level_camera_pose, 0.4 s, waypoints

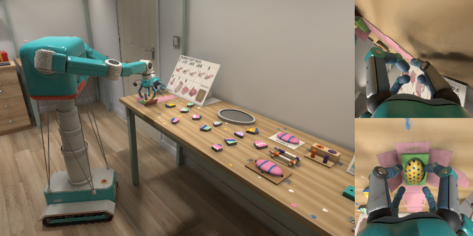R -196 564 1545, 2 100 2, 12 -2 99, 62, tips 0 -38 124, 38 0 123, 0 38 123, -38 0 123. L -113 593 1723, 47 62 -62, -37 78 50, 6, tips 0 0 123, 19 0 91, 0 -20 91, -19 0 90. Base. Camera 615, 1 42 91, 100 -1 0
R451641636502600502512498599062t500500500i500500500m500500500r500500500 L472648681547562438463578550006t500500500i500500500m500500500r500500500 B500500500

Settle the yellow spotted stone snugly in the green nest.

R451646637502600502511498599062 Lt500499500r500500501
